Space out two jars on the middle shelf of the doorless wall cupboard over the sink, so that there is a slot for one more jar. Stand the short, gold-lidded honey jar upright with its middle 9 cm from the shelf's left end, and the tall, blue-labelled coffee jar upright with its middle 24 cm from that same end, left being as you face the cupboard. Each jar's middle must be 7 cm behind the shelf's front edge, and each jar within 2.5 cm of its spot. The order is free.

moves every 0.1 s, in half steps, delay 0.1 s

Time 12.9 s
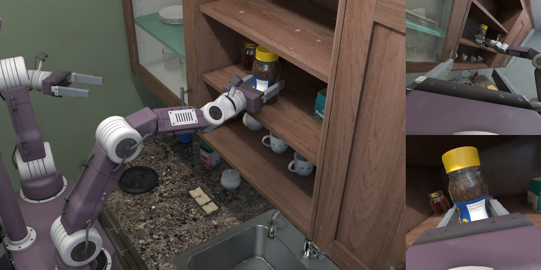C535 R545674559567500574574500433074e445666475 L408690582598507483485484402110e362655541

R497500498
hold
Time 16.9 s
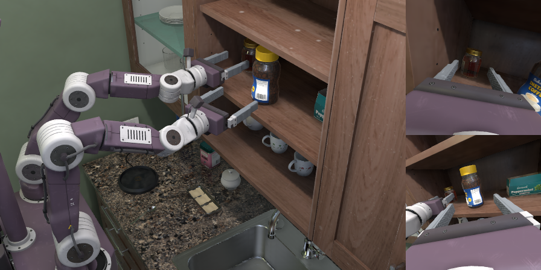C535 R520672532567500574574500433110e417655456 L522673594575500566566500425083e407669540

R498498503
R496498502 L494496501
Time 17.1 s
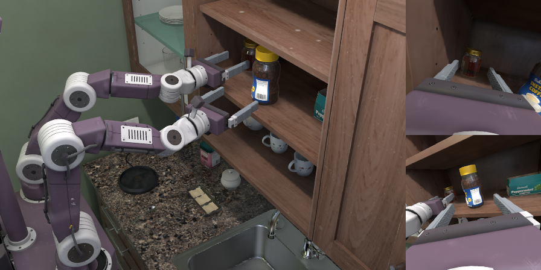C535 R520672532567500574574500433110e418655456 L522673594575500566566500425083e407669540

hold
hold
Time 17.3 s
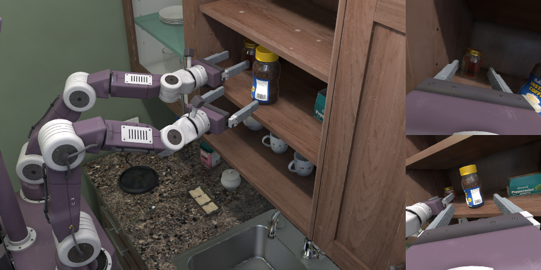C535 R520672532567500574574500433110e418655456 L522672594575500566566500425083e407669540

hold
L508502510500500500497
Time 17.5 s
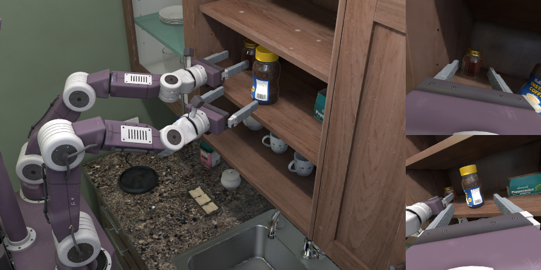C535 R520672532567500574574500433110e418655456 L522672594575500566566500425083e407669540

L522504521
L537506535
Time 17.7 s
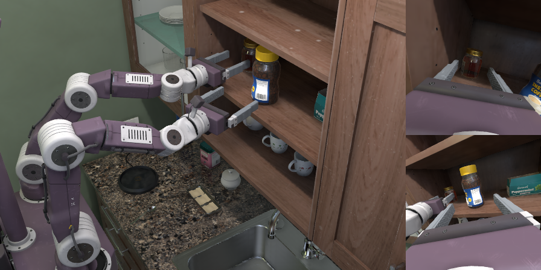C535 R520672532567500574574500433110e418655456 L524673596575500566566500425082e410672541

L546504543
L544502542
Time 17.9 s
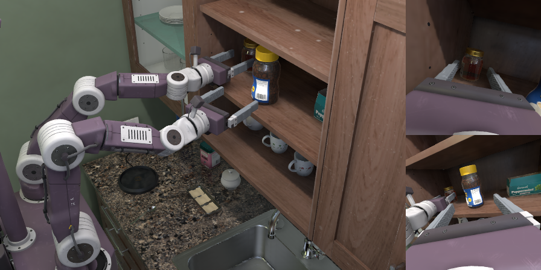C535 R520672532567500574574500433110e418655456 L529674601575500566566500425080e416677544

L537498535
L524496525
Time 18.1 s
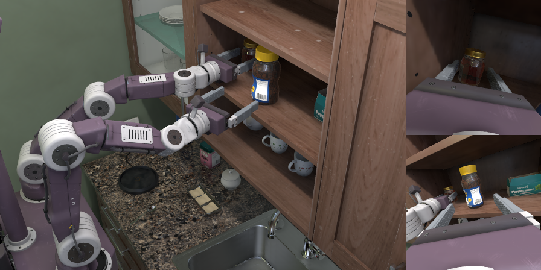C535 R520672532567500574574500433110e418655456 L534674605575501566566500425080e421684546

L515496514
L507496507
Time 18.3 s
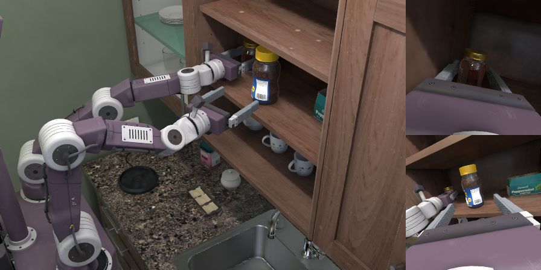C535 R520672532567500574574500433110e417655456 L536674607575500566566500425080e424689548

L502496504
hold
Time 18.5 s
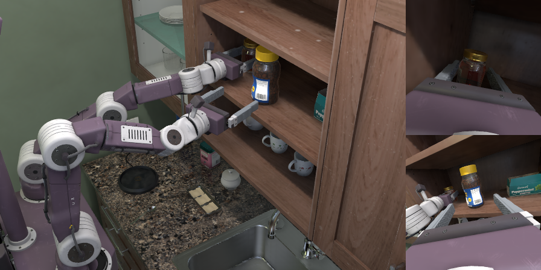C535 R520672532567500574574500433110e417655456 L536674607575500566566500425080e425692548

hold
hold
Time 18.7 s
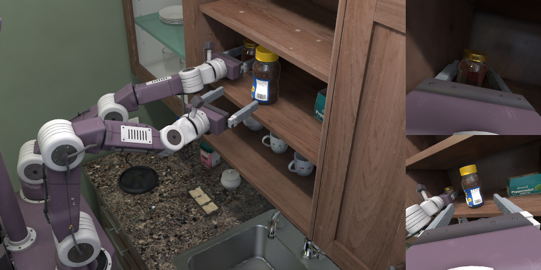C535 R520672532567500574574500433110e418655456 L537674607575500566566501425080e426692548

L496498500498500499460
L496498500498500499460
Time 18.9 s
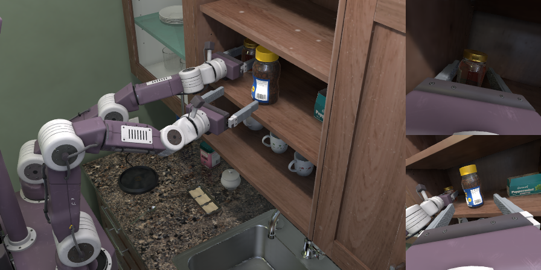C535 R520672532567500574574500433110e418655456 L537674607575500566566500425080e426692548

L496498500500500500460
L496500500502500501490
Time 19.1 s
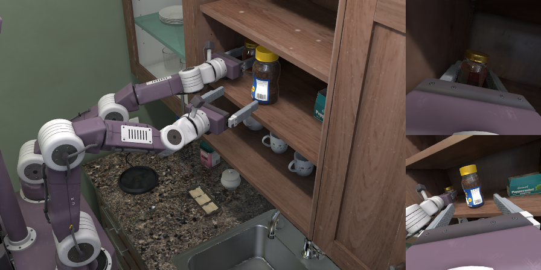C535 R520672532567500574574500433110e418655456 L537674607575500566566500425067e426693548

L496498500500500500490
L494492498500500500490
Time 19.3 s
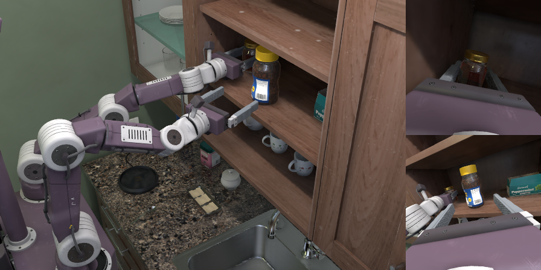C535 R520672532567500574574500433110e418655456 L537674607575500566566500425068e426693548

L492484497
L485478490
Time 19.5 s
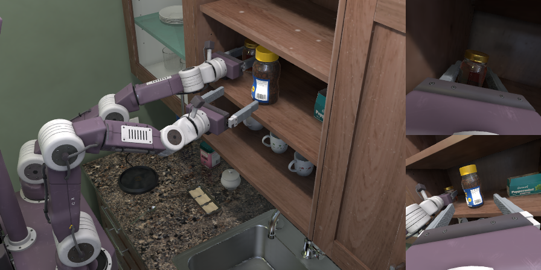C535 R520672532567500574574500433110e418655456 L537673607575501566566500425068e426693548

L479476484
L481482485
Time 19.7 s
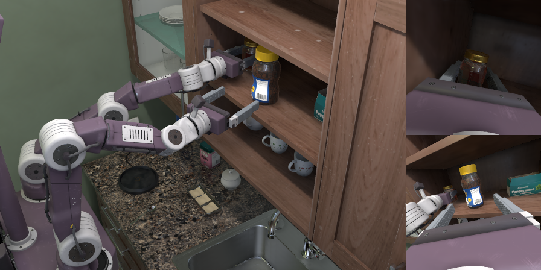C535 R520672532567500574574500433110e417655456 L536671606575501566566500425068e424688547

L487488491
L492494497
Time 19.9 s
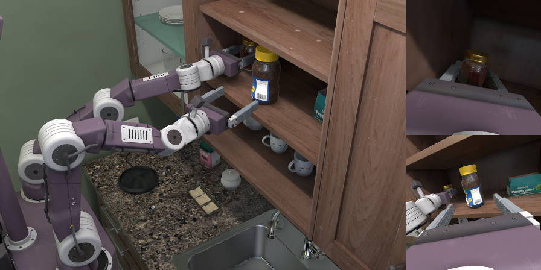C535 R520672532567500574574500433110e417655456 L534670605575500566566500425068e423687547

hold
hold
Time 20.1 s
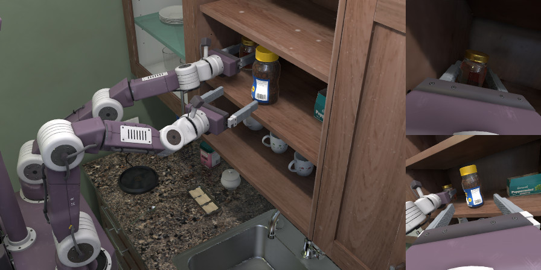C535 R520672532567500574574500433110e417655456 L534670605575501566566500425068e423687547

L496496500501500498500
hold
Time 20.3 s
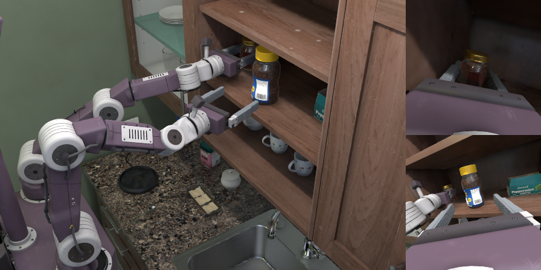C535 R520672532567500574574500433110e418655456 L535671606575500566566500425068e423687547

L490494494
L487496487
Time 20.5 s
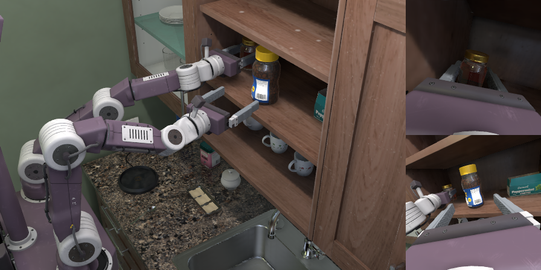C535 R520672532567500574574500433110e417655456 L534670605575500566566500425068e422686547

L481496478500502500500
L473498468500504500500
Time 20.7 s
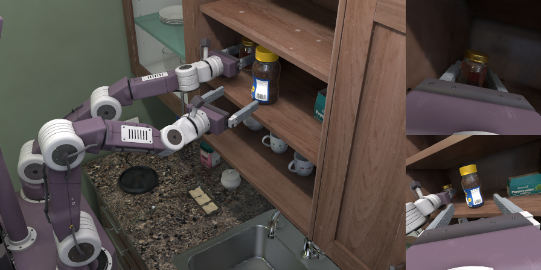C535 R520672532567500574574500433110e417655456 L533670603575500566566500425068e420683546

L466498460500508500500
L464498453500510500500
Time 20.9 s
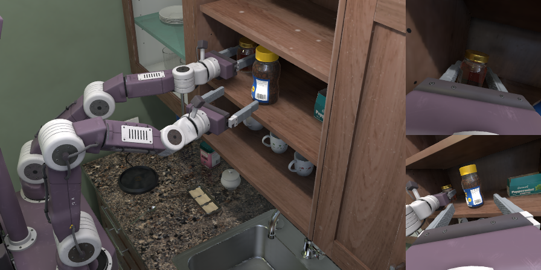C535 R520672532567500574574500433110e417655456 L531671599577500564564500423068e415677544

L461500454500512500500
L465502459500510500500
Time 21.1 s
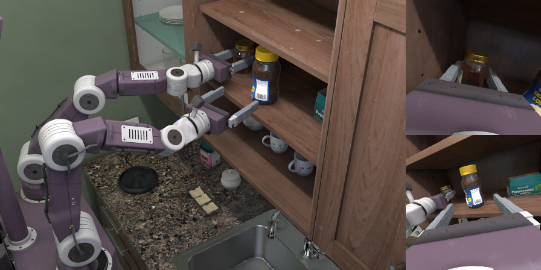C535 R520672532567500574574500433110e417655456 L527671594580500560560500420068e409671542

L472504466
L478508474500502500500
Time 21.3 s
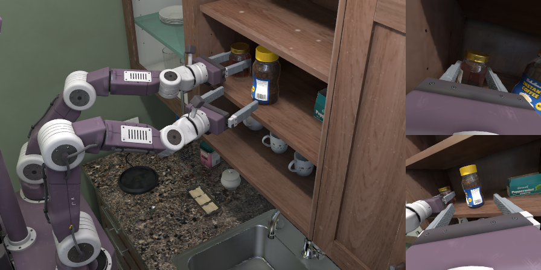C535 R520672532567500574574500433110e418655456 L524671590581500558558500419068e406668541

L485510483
L493512493
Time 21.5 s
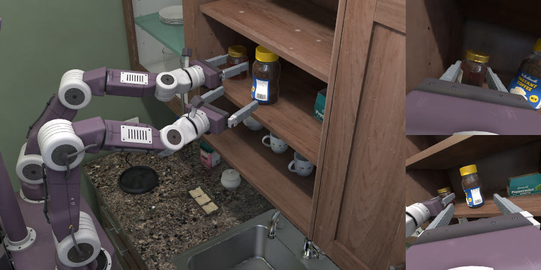C535 R520672532567500574574500433110e418655456 L523673588582500558558500418068e404667540

L494506498
L496502500
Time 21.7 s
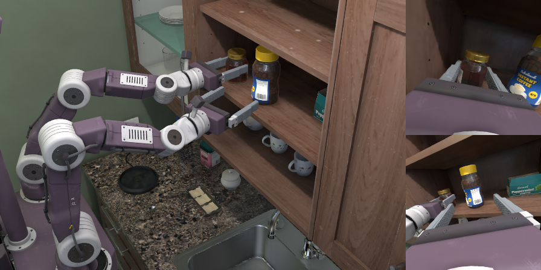C535 R520672532567500574574500433110e418655456 L523674588582500558558500418068e404667540

hold
hold
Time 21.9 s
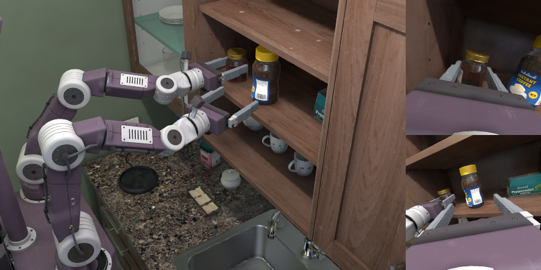C535 R520672532567500574574500433110e418655456 L523674588582499558558500418068e404667540

hold
L497496501500500500500
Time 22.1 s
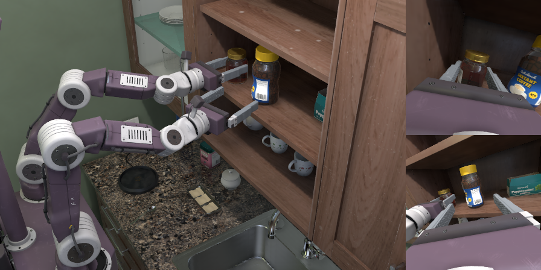C535 R520672532567500574574500433110e418655456 L523674588582499558558500418068e404667540

hold
hold
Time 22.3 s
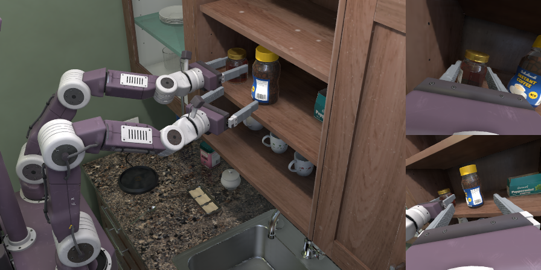C535 R520672532567500574574500433110e418655456 L523674588582500558558500418068e404667540

hold
hold
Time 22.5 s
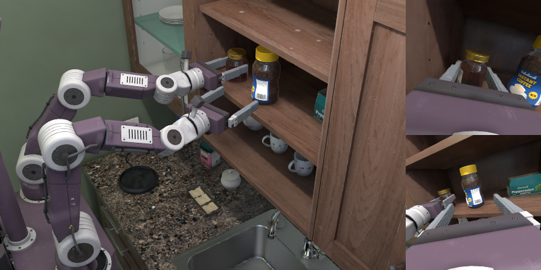C535 R520672532567500574574500433110e418655456 L523674588582500558558500418068e404667540

hold
hold
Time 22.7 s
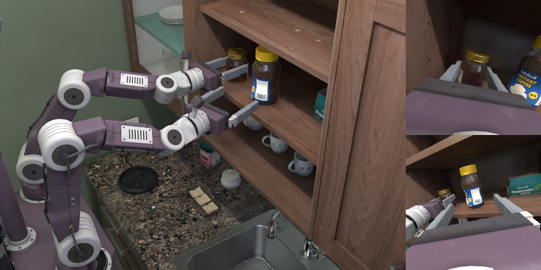C535 R520672532567500574574500433110e418655456 L523674588582500558558500418068e404667540

hold
L496498500500500500540
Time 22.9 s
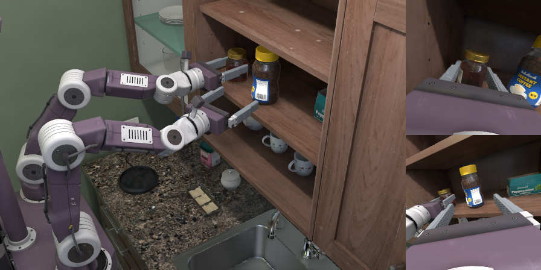C535 R520672532567500574574500433110e418655456 L523674588582500558558500418068e404667540

L496498500500500500540
L497498498500500500540
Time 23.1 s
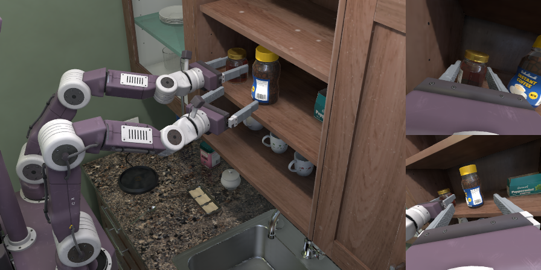C535 R520672532567500574574500433110e418655456 L523674588582500558558500418101e404667540

hold
L492500497
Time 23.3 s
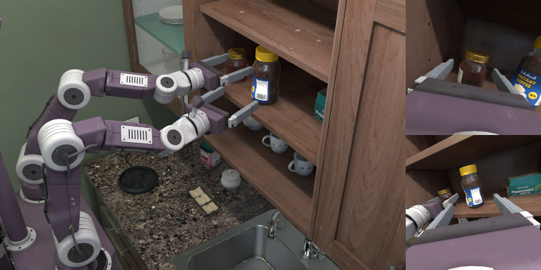C535 R520672532567500574574500433110e418655456 L523674588582500558558500418109e404667540

L480500490
L463500476
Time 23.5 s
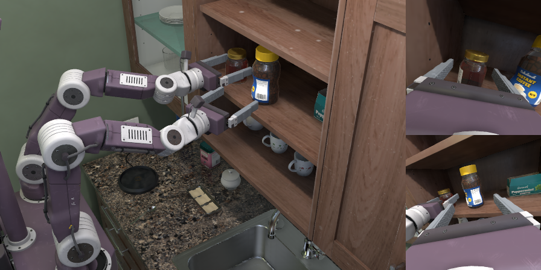C535 R520672532567500574574500433110e418655456 L521674587582500558558500418109e403666539

L440498460
L422492448
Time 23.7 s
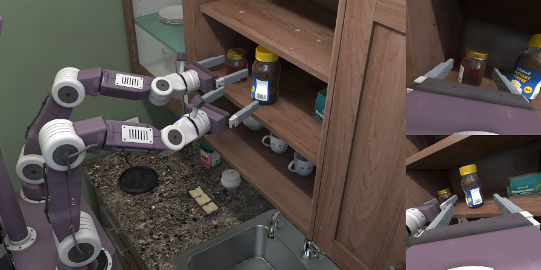C535 R520672532567500574574500433110e418655456 L516674583582500558558500418109e397663537

L412490441
L414492441
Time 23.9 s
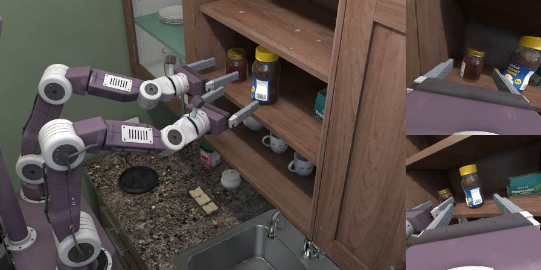C535 R520672532567500574574500433110e418655456 L507673577582499558558500418109e389659535

L432494454
L453496470
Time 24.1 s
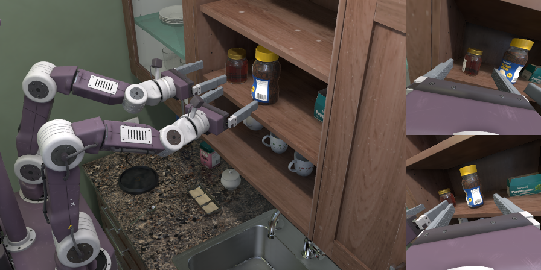C535 R519672532567500574574500433110e418655456 L499672571582499558558500418109e382657534

L478500486
hold
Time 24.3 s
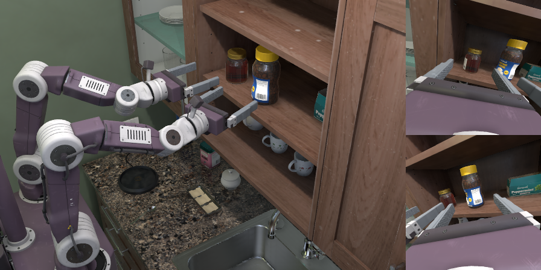C535 R519672532567500574574500433110e418655456 L496672569582500558558500418109e379656533

hold
hold
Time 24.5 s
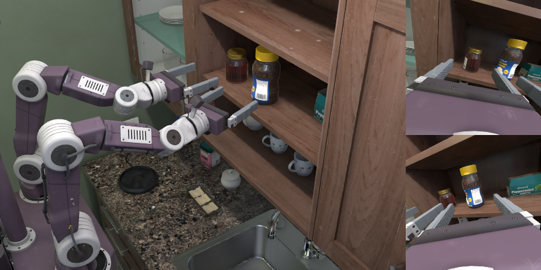C535 R520672532567500574574500433110e418655456 L497672570582500558558500418109e380656533

hold
hold
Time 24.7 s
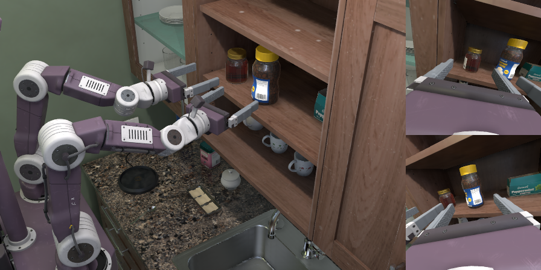C535 R520672532567500574574500433110e418655456 L497672570582500558558500418109e380656533

R496498500 L492496497
L493496496
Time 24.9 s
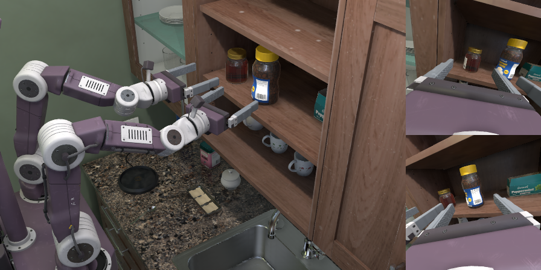C535 R520672532567500574574500433110e418655456 L496672569582500558558500418109e379656533

hold
hold
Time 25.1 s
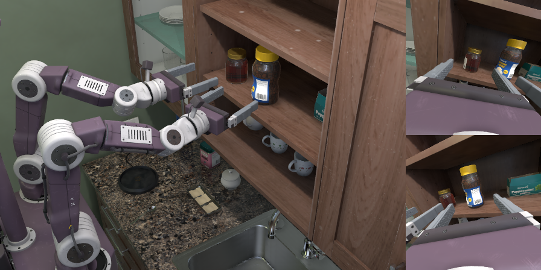C535 R520672532567500574574500433110e418655456 L496672569582500558558500418109e379656533

hold
hold
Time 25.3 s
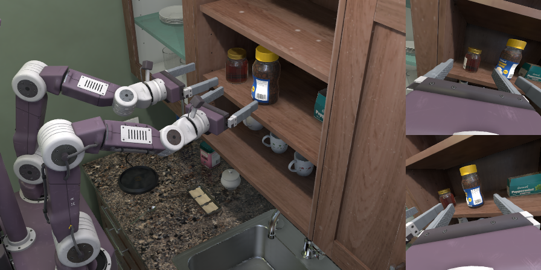C535 R520672532567500574574500433110e418655456 L496672569582500558558500418109e379656533

hold
hold
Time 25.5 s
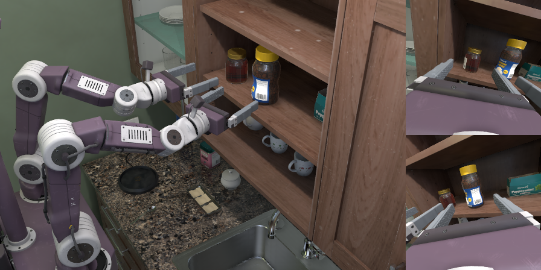C535 R520672532567500574574500433110e418655456 L496672569582500558558500418109e379656533

hold
hold
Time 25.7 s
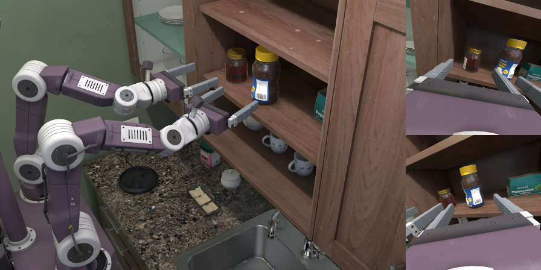C535 R520672532567500574574500433110e418655456 L496672569582500558558500418109e379656533

hold
hold
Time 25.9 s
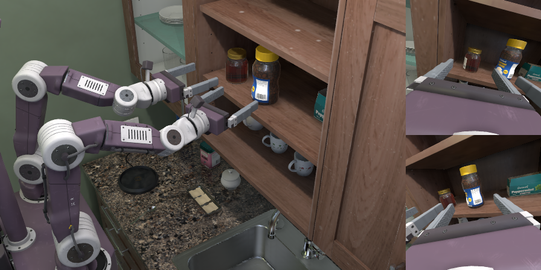C535 R520672532567500574574500433110e418655456 L496672569582500558558500418109e379656533

hold
hold
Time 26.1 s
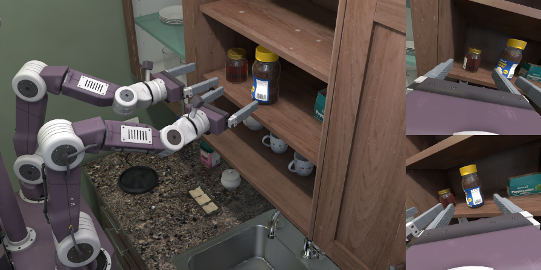C535 R520672532567500574574500433110e418655456 L496672569582500558558500418109e379656533

hold
hold
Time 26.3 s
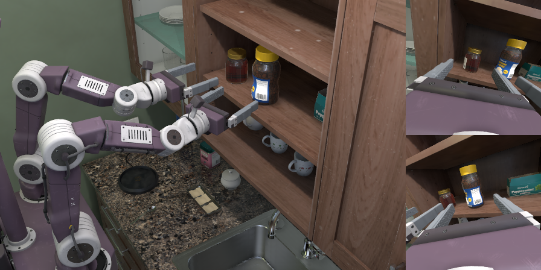C535 R520672532567500574574500433110e418655456 L496672569582500558558500418109e379656533

hold
hold
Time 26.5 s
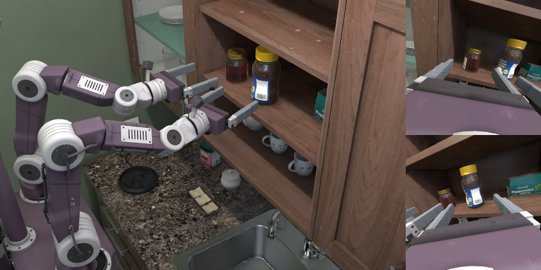C535 R520672532567500574574500433110e418655456 L496672569582500558558500418109e379656533

done
